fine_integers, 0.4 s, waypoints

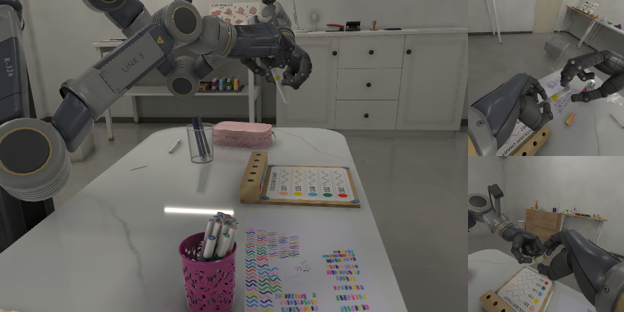R 495 52 312, 23 68 -70, 87 17 46, 26, tips 15 27 124, 23 68 125, 6 68 125, -10 40 66, -21 39 60. L 512 91 264, -38 -67 -64, -90 41 10, 2, tips 17 -34 107, 19 -56 108, 6 -45 64, -10 -43 57, -22 -41 52. Base. Camera 553 -769 404, -16 93 -33, 99 15 -3
49542,5172,31213,-15396,-22370,-11028,2607,1498,2652,12410,2341,6758,12537,633,6759,12492,-1023,4008,6629,-2104,3879,5960,51198,9148,26406,12959,-19143,4802,156,1716,-3382,10670,1855,-5570,10825,642,-4507,6379,-1046,-4270,5722,-2168,-4113,5186,0,0,0

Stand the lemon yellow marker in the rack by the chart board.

49804,5825,30485,-15406,-22361,-11010,2587,1513,2706,12430,2339,6764,12535,631,6683,12500,-1035,4017,6646,-2068,3877,5959,51205,9157,26398,12958,-19140,4803,0,1700,-3855,10432,1966,-4982,10490,642,-4512,6315,-1056,-4275,5721,-2119,-4114,5191,-19,4,0
